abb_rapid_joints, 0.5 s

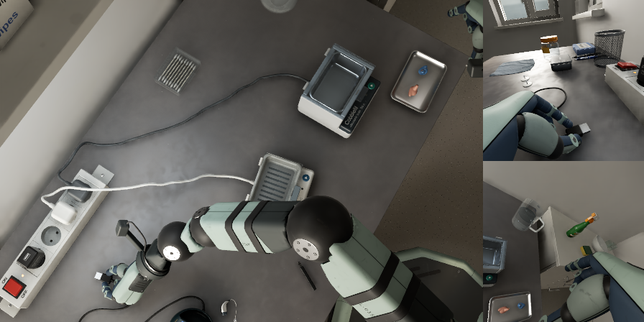R joints 143 -14 55 58 63 -34 -14, 559 60 292, 0 0 -100, 100 0 0, 61, tips 13 -11 103, 13 89 104, 5 37 62, -8 33 55. L joints 112 29 -39 80 25 -13 120, 334 741 14, 30 58 -75, 88 -47 -1, 4, tips 13 -26 105, 14 -50 105, 5 -37 57, -8 -34 51. Torso joints 565. Camera 258 506 1037, 24 -7 -97, -23 -97 1
T_ROB_R: MoveAbsJ [143.5,-14.3,54.6,58.4,62.9,-33.7,-14.1], vmax, fine, tool0;
T_ROB_R: g_MoveTo 60.8;
T_ROB_R: Set_thumb [12.7,-10.6,103.2];
T_ROB_R: Set_index [13.1,88.9,103.9];
T_ROB_R: Set_middle [5.2,36.6,62.2];
T_ROB_R: Set_ring [-8.4,33.4,55.4];
T_ROB_L: MoveAbsJ [112.3,28.6,-39.2,80.2,25.1,-13.1,120.1], vmax, fine, tool0;
T_ROB_L: g_MoveTo 4.4;
T_ROB_L: Set_thumb [12.6,-26.2,104.5];
T_ROB_L: Set_index [13.5,-49.8,105.3];
T_ROB_L: Set_middle [5.4,-36.6,57.4];
T_ROB_L: Set_ring [-8.4,-34.2,51.3];
Set_torso [565.1];

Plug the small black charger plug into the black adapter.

T_ROB_R: MoveAbsJ [141.0,-5.4,62.3,68.9,56.8,-24.5,-9.1], vmax, fine, tool0;
T_ROB_R: g_MoveTo 45.0;
T_ROB_R: Set_thumb [12.8,1.4,104.2];
T_ROB_R: Set_index [13.1,77.1,105.0];
T_ROB_R: Set_middle [5.3,36.4,62.4];
T_ROB_R: Set_ring [-8.4,33.4,56.0];
T_ROB_L: MoveAbsJ [121.6,24.9,-43.3,86.1,23.4,-14.2,113.9], vmax, fine, tool0;
T_ROB_L: g_MoveTo 0.0;
T_ROB_L: Set_thumb [13.6,-31.4,103.2];
T_ROB_L: Set_index [14.1,-44.6,103.8];
T_ROB_L: Set_middle [5.5,-36.5,56.2];
T_ROB_L: Set_ring [-8.4,-35.2,50.0];
